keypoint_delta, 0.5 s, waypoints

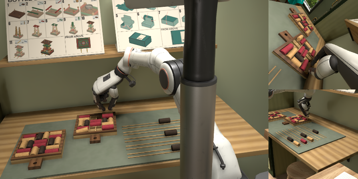R -164 556 1206, -4 95 31, -99 0 -11, 0, tips 21 51 176, 23 82 178, 9 62 106, -14 57 94, -30 55 85. Base. Camera 629, -2 36 93, 100 6 0

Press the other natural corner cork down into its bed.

R501528500504499503495499502t500500500i500499500m500500500r500500500l501500500 B500500500
